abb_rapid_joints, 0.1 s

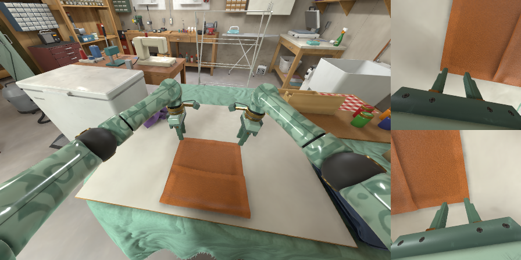R joints 79 15 -54 59 108 -123 -13, 621 -128 872, -5 16 -99, 100 1 -5, 38. L joints 79 15 -54 59 108 -124 -12, 620 135 870, -6 -15 -99, -100 0 6, 38. Torso joints 258. Base. Head 8 42. Camera 183 11 1299, 74 10 -67, 14 -99 0
T_ROB_R: MoveAbsJ [78.7,15.0,-54.5,59.2,107.8,-122.6,-12.7], vmax, fine, tool0;
T_ROB_R: g_MoveTo 38.2;
T_ROB_L: MoveAbsJ [78.5,15.4,-54.4,59.1,108.0,-123.8,-11.6], vmax, fine, tool0;
T_ROB_L: g_MoveTo 38.2;
Set_torso [258.2];
Set_base [0.0,0.0,0.0];
Set_head [8.0,41.9];

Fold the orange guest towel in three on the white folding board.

T_ROB_R: MoveAbsJ [78.7,15.2,-54.5,59.5,107.7,-122.5,-12.6], vmax, fine, tool0;
T_ROB_L: MoveAbsJ [78.4,15.6,-54.4,59.5,107.9,-123.7,-11.7], vmax, fine, tool0;
